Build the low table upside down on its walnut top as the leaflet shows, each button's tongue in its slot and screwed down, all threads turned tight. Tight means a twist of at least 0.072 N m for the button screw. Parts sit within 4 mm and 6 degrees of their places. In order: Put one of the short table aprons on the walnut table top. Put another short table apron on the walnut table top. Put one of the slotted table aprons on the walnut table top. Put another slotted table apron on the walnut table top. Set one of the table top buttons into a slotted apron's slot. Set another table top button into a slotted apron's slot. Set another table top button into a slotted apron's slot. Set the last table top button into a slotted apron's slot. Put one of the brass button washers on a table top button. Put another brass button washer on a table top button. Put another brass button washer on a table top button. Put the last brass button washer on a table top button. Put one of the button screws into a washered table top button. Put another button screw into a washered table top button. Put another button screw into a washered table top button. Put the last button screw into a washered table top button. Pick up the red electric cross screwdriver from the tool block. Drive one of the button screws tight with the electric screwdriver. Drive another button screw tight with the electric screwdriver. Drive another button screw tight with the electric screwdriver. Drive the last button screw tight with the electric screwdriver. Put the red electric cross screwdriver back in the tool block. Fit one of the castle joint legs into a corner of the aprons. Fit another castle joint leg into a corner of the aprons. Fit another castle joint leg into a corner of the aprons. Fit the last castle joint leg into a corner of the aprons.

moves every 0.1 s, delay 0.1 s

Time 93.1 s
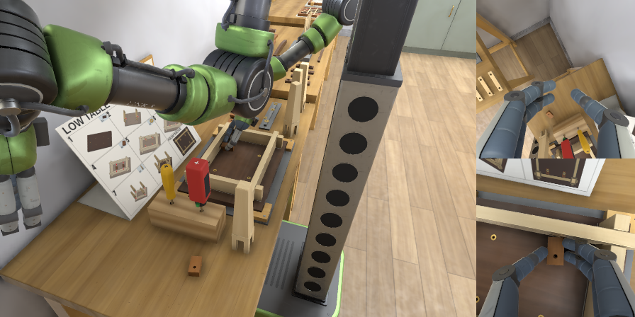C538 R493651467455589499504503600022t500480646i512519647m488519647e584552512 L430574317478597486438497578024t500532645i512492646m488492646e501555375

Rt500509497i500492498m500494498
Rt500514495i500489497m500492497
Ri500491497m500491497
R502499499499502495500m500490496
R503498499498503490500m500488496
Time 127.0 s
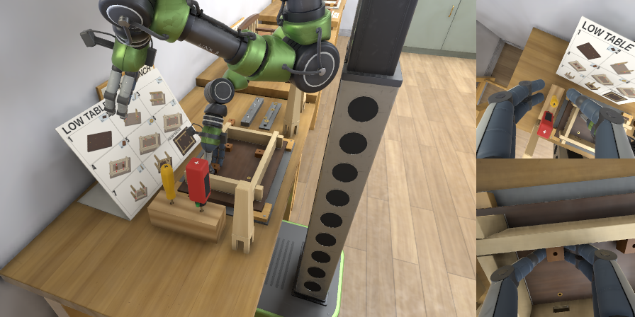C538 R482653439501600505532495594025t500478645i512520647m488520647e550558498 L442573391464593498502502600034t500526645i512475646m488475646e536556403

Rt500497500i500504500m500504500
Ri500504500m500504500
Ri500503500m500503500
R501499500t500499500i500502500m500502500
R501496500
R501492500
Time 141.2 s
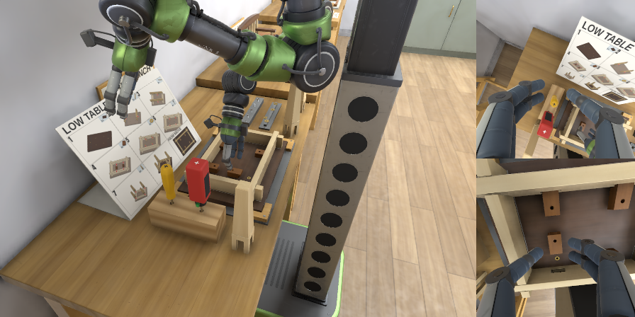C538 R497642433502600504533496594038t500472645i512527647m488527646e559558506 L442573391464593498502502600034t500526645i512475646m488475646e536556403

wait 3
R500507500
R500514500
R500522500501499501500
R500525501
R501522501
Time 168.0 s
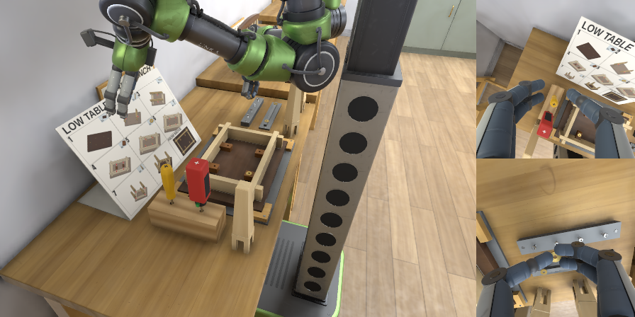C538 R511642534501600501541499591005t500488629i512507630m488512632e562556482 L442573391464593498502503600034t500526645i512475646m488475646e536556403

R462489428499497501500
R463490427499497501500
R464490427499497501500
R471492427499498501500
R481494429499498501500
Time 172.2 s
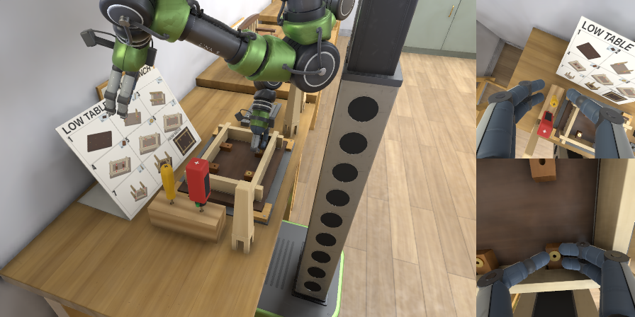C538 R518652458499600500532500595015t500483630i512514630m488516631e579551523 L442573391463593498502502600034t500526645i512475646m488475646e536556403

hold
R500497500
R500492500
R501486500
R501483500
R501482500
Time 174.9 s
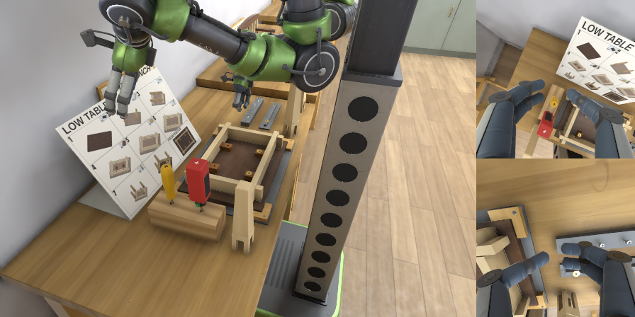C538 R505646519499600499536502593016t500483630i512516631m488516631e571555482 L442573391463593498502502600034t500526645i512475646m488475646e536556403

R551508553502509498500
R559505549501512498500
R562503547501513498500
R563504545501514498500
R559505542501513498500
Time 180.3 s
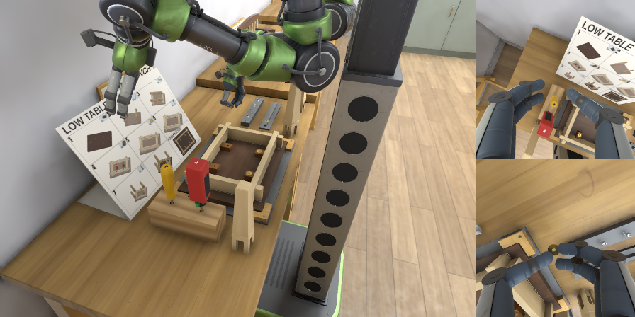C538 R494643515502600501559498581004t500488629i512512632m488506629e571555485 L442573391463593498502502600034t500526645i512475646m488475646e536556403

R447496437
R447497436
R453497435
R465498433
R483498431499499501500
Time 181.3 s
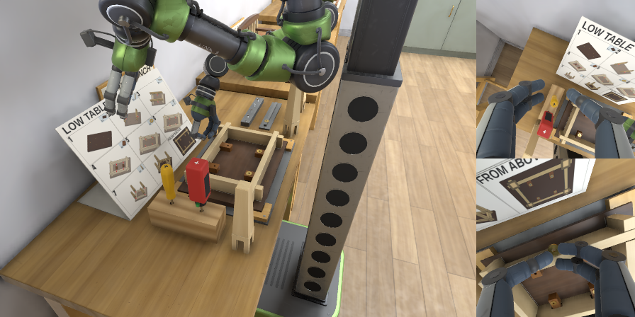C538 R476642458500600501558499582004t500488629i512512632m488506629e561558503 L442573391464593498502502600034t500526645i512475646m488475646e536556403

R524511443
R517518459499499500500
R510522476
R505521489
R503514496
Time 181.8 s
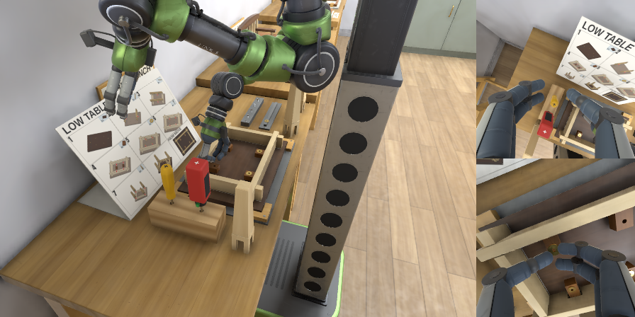C538 R484648438500600501556499583004t500488629i512512632m488506629e556558502 L442573391464593498502502600034t500526645i512475646m488475646e536556403

R502508500
hold
R500500500
hold
hold
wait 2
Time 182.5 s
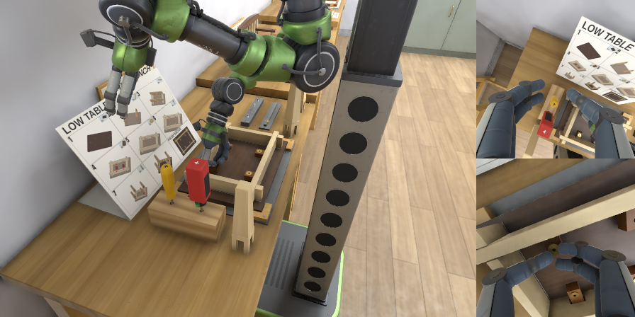C538 R484651438500600500556499583004t500488629i512512632m488506629e555558501 L442573391464593498502502600034t500526645i512475646m488475646e536556403

hold
hold
R501501500
R502502500
R502504500
R501504500
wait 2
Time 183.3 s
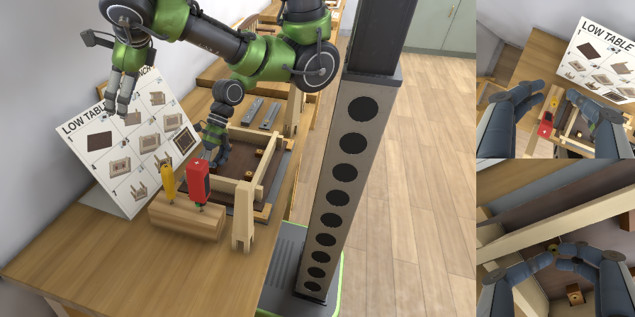C538 R484652438500600501556499583004t500488629i512512632m488506629e554558501 L442573391464593498502502600034t500526645i512475646m488475646e536556403

R501500501
hold
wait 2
Rt500502499i500498499
Rt500501500i500499500
Rt500498500i500502500m500502500
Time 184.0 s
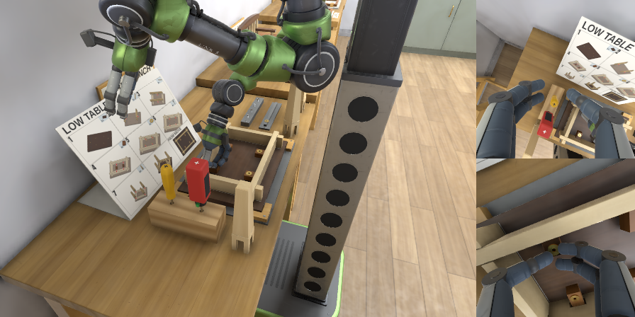C538 R484652438500600501556499583004t500488629i512512632m488506629e554558501 L442573391464593498502502600034t500526645i512475646m488475646e536556403

Rt500497500i500503500m500503500
Rt500494500i500505500m500507500
Rt500497500m500508501
Ri500502499
hold
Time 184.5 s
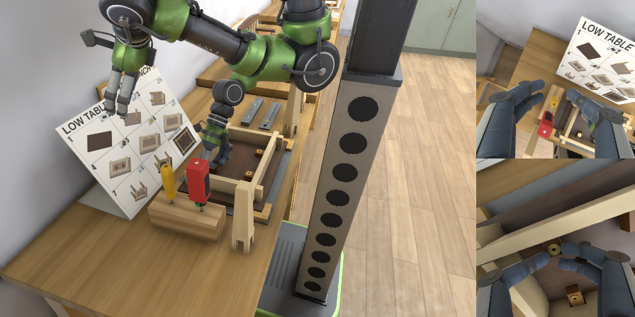C538 R484652438500600501556499583014t500483630i512516632m488512630e554558501 L442573391464593498502502600034t500526645i512475646m488475646e536556403

R501499500
R501497500
R501492500
R500486500
R501483500
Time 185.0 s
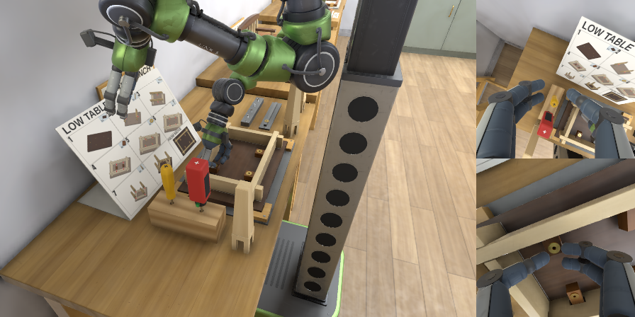C538 R484651438500600500556500583016t500483630i512516631m488515630e555558501 L442573391464593498502502600034t500526645i512475646m488475646e536556403

R500482500
R501485500
hold
hold
hold
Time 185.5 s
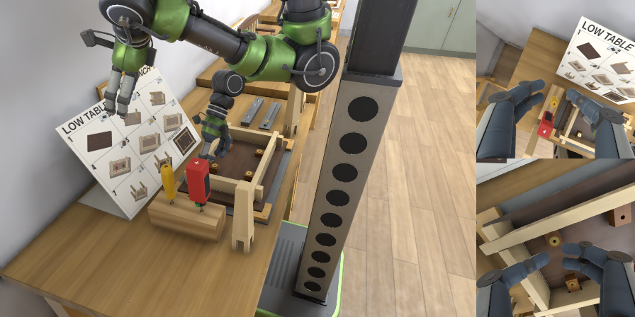C538 R484645438500600500556499583016t500483630i512516631m488515630e557558503 L442573391464593498502502600034t500526645i512475646m488475646e536556403

hold
R504498506500495500500
R508498514500489500500
R516497527500480500500
R523496538500471500500
R528494546500465500500
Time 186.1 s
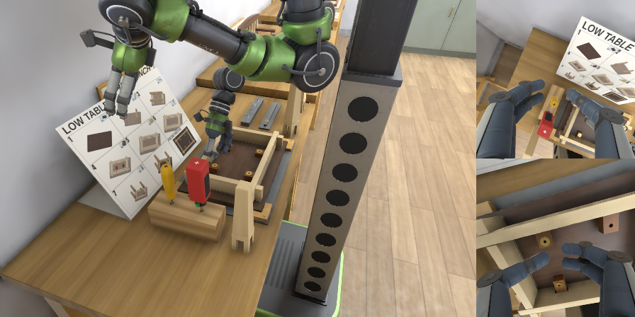C538 R487644444500600501543499590016t500483630i512516631m488515630e560558505 L442573391464593498502502600034t500526645i512475646m488475646e536556403

R530493549499461500500
R531492550499459500500
R531493551499458500500
R531493551500458500500
R530493551500459500500
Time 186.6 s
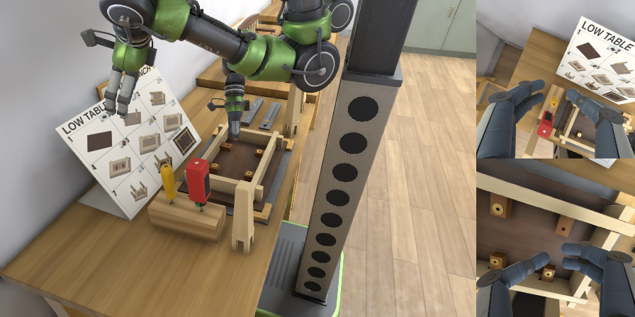C538 R500641465500600500488500599016t500483630i512516631m488515630e574555507 L442573391463593498502502600034t500526645i512475646m488475646e536556403

R529494550501459500500
R528496548501459500500
R523501543501458499500
R518505538501458499500
R512509533502459500500
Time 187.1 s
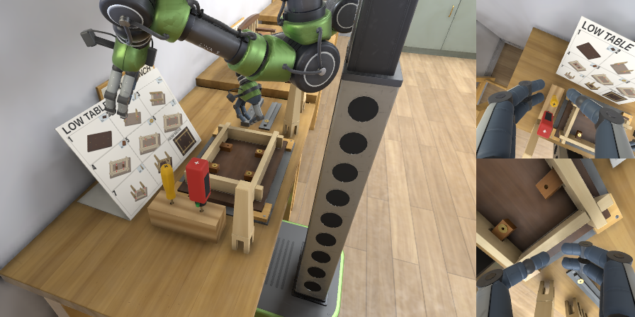C538 R511640484499600499433501575016t500483630i512516631m488515630e581554500 L442573391463593498502502600034t500526645i512475646m488475646e536556403

R509512531502459501500
R511514532502459501500
R516514536502459501500
R525513540502459500500
R532512543502459499500
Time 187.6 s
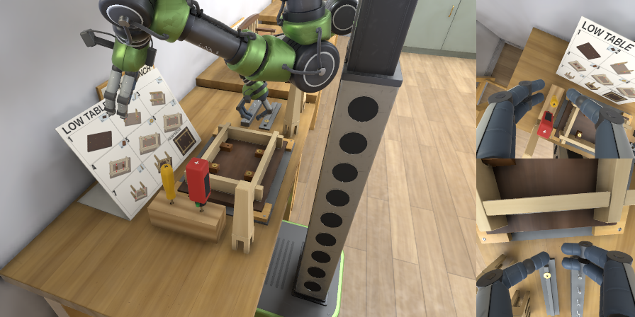C538 R517645498498600499403499525016t500483630i512516631m488515630e579554497 L442573391464593498502502600034t500526645i512475646m488475646e536556403

R534512543502461499500
R531513540502465499500
R523513530502474499500
R515512520502482499500
R507508511
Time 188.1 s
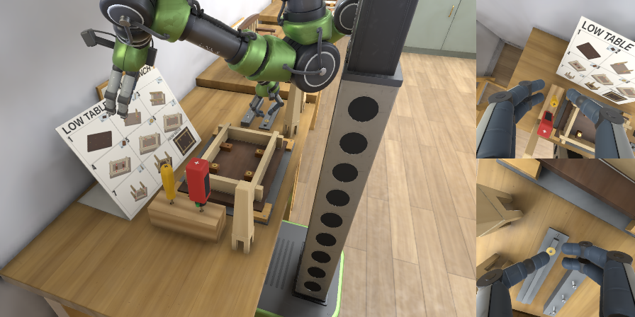C538 R529650514500600498403500476016t500483630i512516631m488515630e584552490 L442573391463593498502502600034t500526645i512475646m488475646e536556403

hold
hold
hold
hold
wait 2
R500505500500500501500
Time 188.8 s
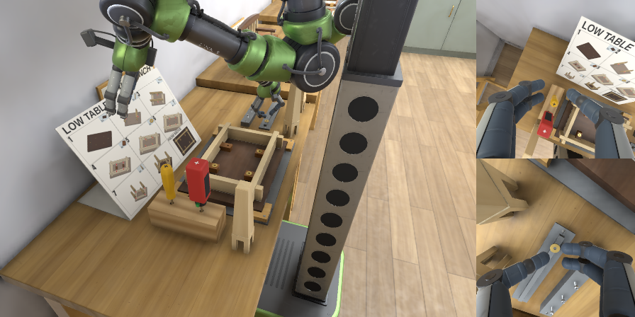C538 R530652516501600500404501471016t500483630i512516631m488515630e584552489 L442573391463593498502502600034t500526645i512475646m488475646e536556403

R500511500
R500516501
R500518501
R500515501
R500510500
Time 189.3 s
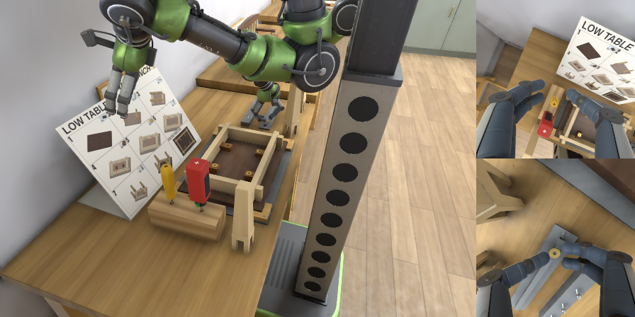C538 R530657516500600500404500471016t500483630i512516631m488515630e582553490 L442573391463593498502502600034t500526645i512475646m488475646e536556403

hold
hold
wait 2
Rt500505500i500495500m500495500
hold
Rt500505500i500495500m500495500
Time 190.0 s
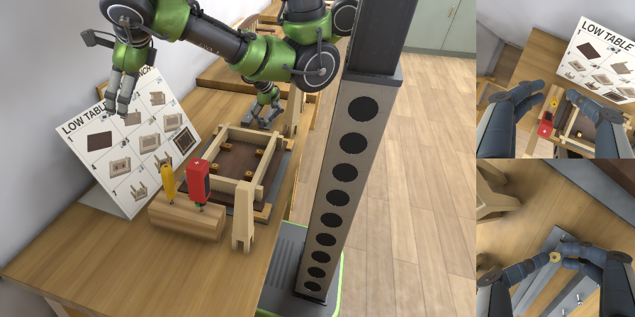C538 R530659516500600500404500471014t500484630i512515631m488514630e581553490 L442573391463593498502502600034t500526645i512475646m488475646e536556403

Rt500505500i500495500m500495500
Rt500505500i500495500m500501500
Rt500506500i500495500
Rt500501499i500500499m500498499
Rt500502498i500499499m500496499
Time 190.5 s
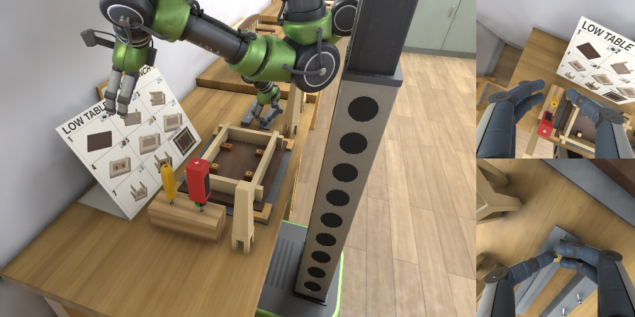C538 R530659516500600500404500471004t500490631i512508631m488513631e581553490 L442573391463593498502502600034t500526645i512475646m488475646e536556403

Rt500503497i500499499m500495498
hold
R500499500
R500497500
R500492500
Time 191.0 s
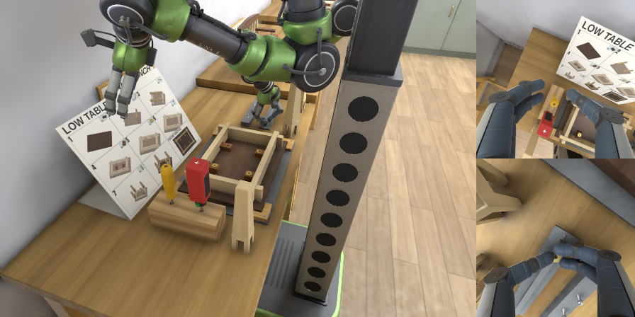C538 R530659516500600500404500471003t500489630i512506630m488512631e581553490 L442573391463593498502502600034t500526645i512475646m488475646e536556403

R500486500
R498482498500498500500t500503498i500501500
R495480493500493500500
R487475485500485500500
R478467476500476500500
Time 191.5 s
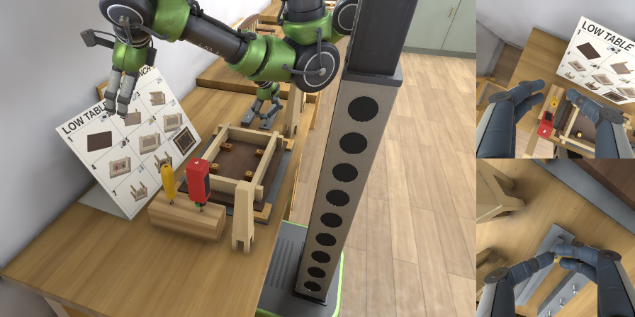C538 R529653515500600500405500468003t500489630i512507630m488512631e584552490 L442573391463593498502502600034t500526645i512475646m488475646e536556403

R470465467500468500500
R465470458500464500500
R460480449500461500500
R458491442499461500500
R456499438499460500500i500499500
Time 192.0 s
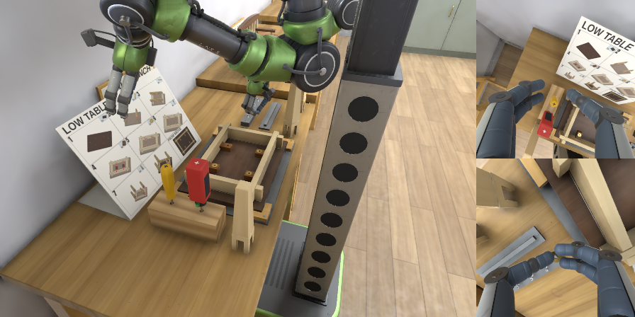C538 R517641501500600501428500431003t500489630i512507630m488512631e582553506 L442573391463593498502502600034t500526645i512475646m488475646e536556403

R457504436499461500500t500504498
R459506437499463500500
R463508441499466500500
R472512452499473500500
R481519467499481500500m500495498
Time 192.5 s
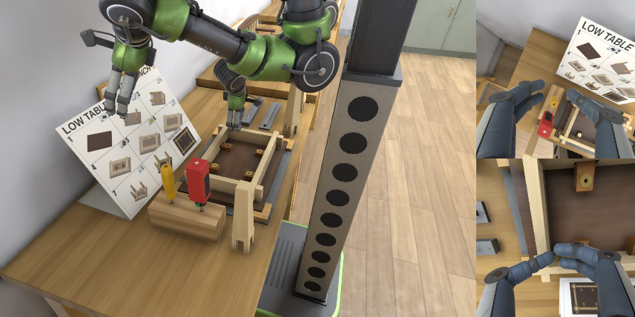C538 R499642475500600500476500403003t500490630i512506630m488512631e561558506 L442573391464593498502502600034t500526645i512475646m488475646e536556403

R491522482
R496520492500495501500
R499514498
Rt500503498m500496498
Ri500501500m500496499
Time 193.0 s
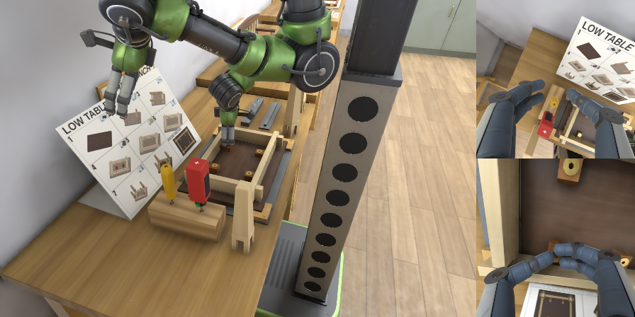C538 R494650466500600500493500400003t500490630i512506630m488512631e552558500 L442573391464593498502502600034t500526645i512475646m488475646e536556403

R501500500
hold
hold
hold
hold
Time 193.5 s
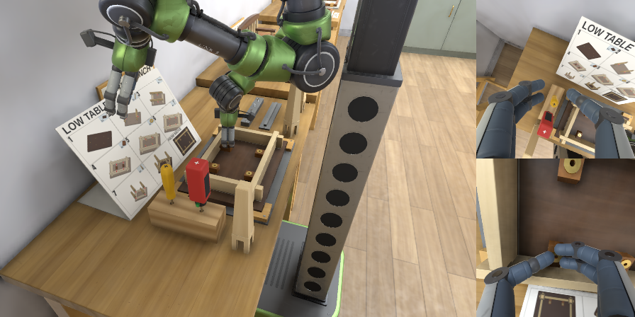C538 R494651466499600500493500400003t500490630i512507630m488512632e552558499 L442573391464593498502502600034t500526645i512475646m488475646e536556403

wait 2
R501502501
R501503501
R501505501
R500504501
R500503500
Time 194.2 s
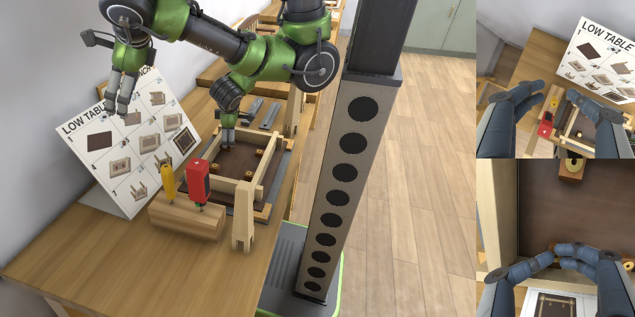C538 R494652467500600500493500400003t500490630i512507630m488512632e552558499 L442573391464593498502502600034t500526645i512475646m488475646e536556403

hold
hold
hold
Rt500502499m500496498
Rt500500499i500502500m500498498
Rt500496500i500506501m500501499
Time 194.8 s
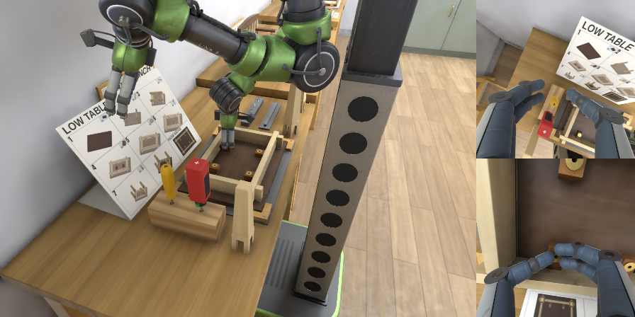C538 R494652466499600500493500400003t500490630i512507630m488512632e552558499 L442573391464593498502502600034t500526645i512475646m488475646e536556403

Rt500494500i500508501m500504499
Rt500494500
Ri500504500
hold
hold
hold
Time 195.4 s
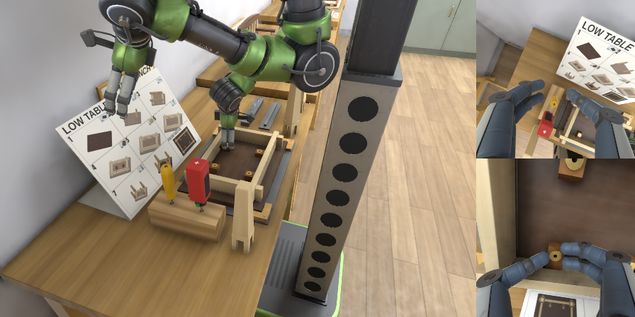C538 R494652467499600500493500400016t500482629i512516631m488516630e552558499 L442573391464593498502502600034t500526645i512475646m488475646e536556403

R501497500
R501492500
R501481500
R501472500
R501469500
R501472501
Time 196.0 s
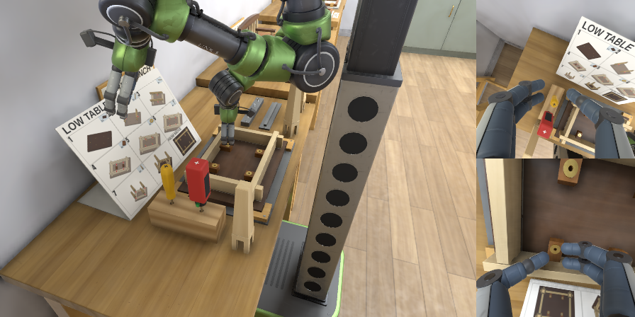C538 R494646466499600500493500400017t500482629i512516631m488516630e553558501 L442573391464593498502502600034t500526645i512475646m488475646e536556403

R501482501
hold
R501497500
hold
hold
hold
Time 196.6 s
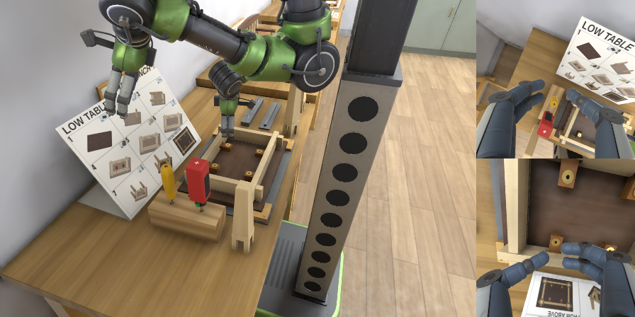C538 R494640467499600500493500400017t500482629i512516631m488516630e556558502 L442573391464593498502502600034t500526645i512475646m488475646e536556403

R501492500
R500485500499500499500
R500485500
hold
R501497500
hold
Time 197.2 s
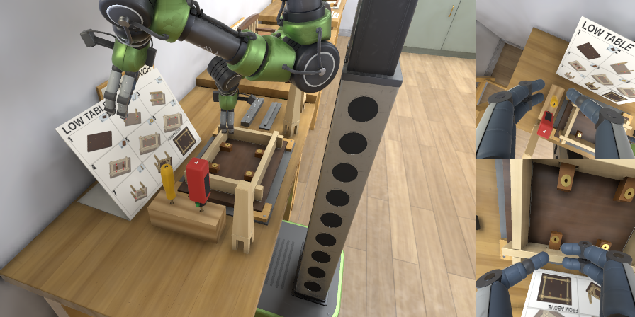C538 R494636467500600499493499400017t500482629i512516631m488516630e556558503 L442573391463593498502502600034t500526645i512475646m488475646e536556403

hold
B498503500
B492511500
B484523500
B476535500
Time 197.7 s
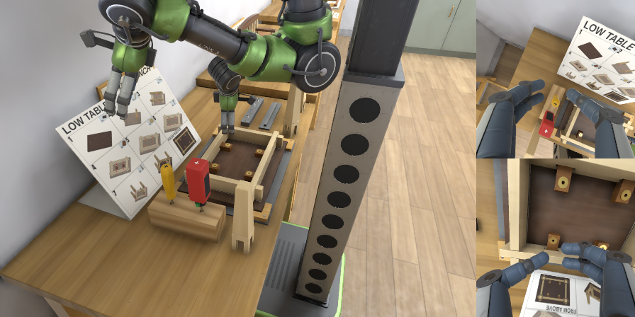C538 R495636464501600499493499400017t500482629i512516631m488516630e557558501 L443573389464593498502503600034t500526645i512475646m488475646e536556401

B470544500
B467548500
B466549500
B467547500
B471541500
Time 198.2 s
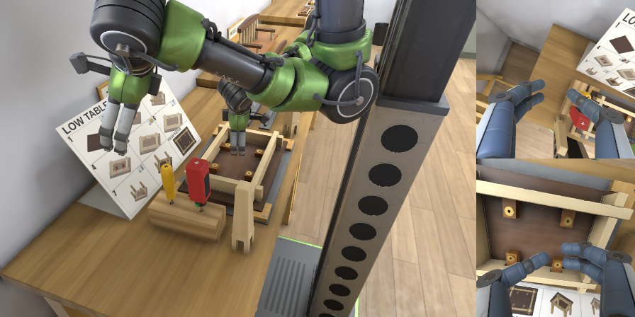C538 R503636434500600500493500400017t500482629i512516631m488516630e564558474 L451573358463593499502502600034t500526645i512475646m488475646e543556374

B478532501
B486521501
B494510500
hold
hold
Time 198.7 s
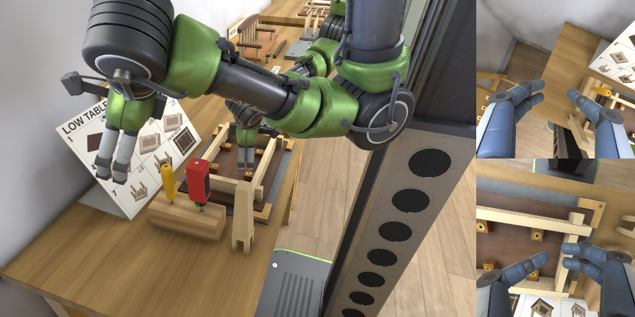C538 R507636419500600500493500400017t500482629i512516631m488516630e569558457 L455573343463593499502502600034t500526645i512475646m488475646e549556356

hold
hold
hold
hold
hold
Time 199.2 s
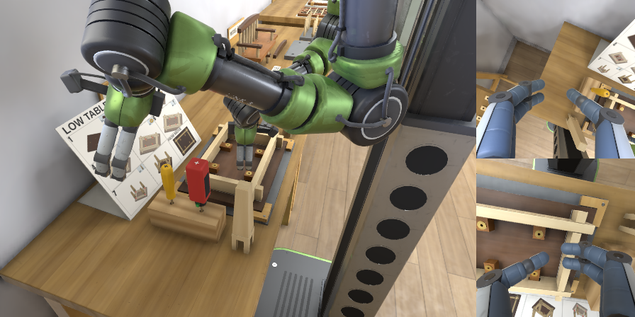C538 R506636420500600499493499400017t500482629i512516631m488516630e569558457 L455573344464593498502502600034t500526645i512475646m488475646e548556357

hold
hold
hold
Rt500495506i500506506m500505506
Rt500478516i500522515m500522515
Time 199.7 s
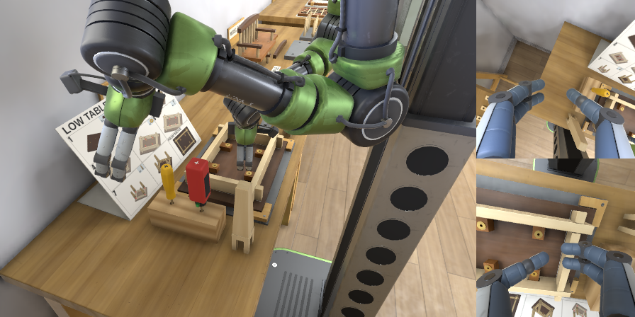C538 R506636420500600499493499400017t500482630i512516631m488516631e569558456 L455573344464593498502502600034t500526645i512475646m488475646e548556356

Rt500457517i500543517m500543517
Rt500451509i500549509m500549509
hold
Rt500483497i500518497m500518497
hold
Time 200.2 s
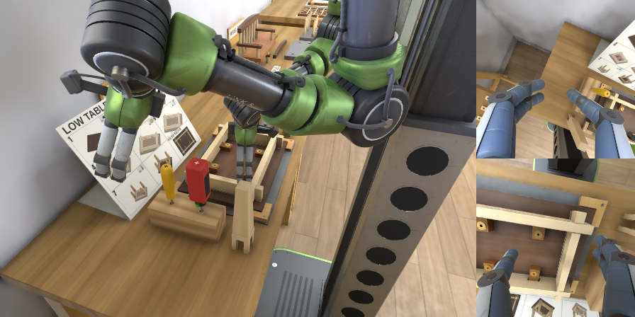C538 R506636420500600499493499400125t500428647i512570648m488570648e569558457 L455573344464593498502502600034t500526645i512475646m488475646e548556356

hold
R501499508t500503500i500497500m500497500
R501498519t500512500i500488500m500488500
R501497538499501500500t500512500m500488500
R501497554t500511499i500490499m500489499
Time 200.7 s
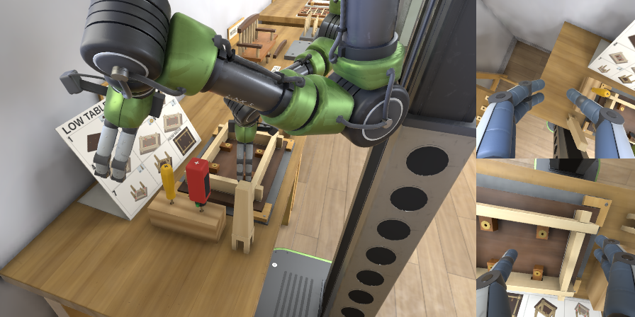C538 R506635424501600499493499400115t500433646i512565647m488565647e570558457 L455573344464593498502502600034t500526645i512475646m488475646e548556356

R502497567499502501500t500511500i500489500m500489500
R503496573499502501500t500511500i500489500m500488500
R504496576499502501500t500512500i500488500m500488500
R504496576t500511500i500489500m500488500
R504496576500501501500t500511500i500488500m500488500
